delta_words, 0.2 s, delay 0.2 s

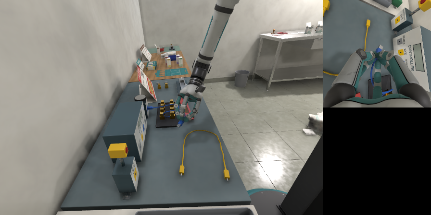R 54 384 533, -43 67 -61, -71 17 69, 10, tips 0 -13 146, 9 -3 146, 7 10 146, -6 12 146, -12 -6 146. Camera 503, -5 52 85, 99 10 0

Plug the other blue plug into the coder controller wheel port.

R left 17 down 3 away 8 tipnear 2 cw 17 close 10t500502499i498501499m497497498r501495498l504504497
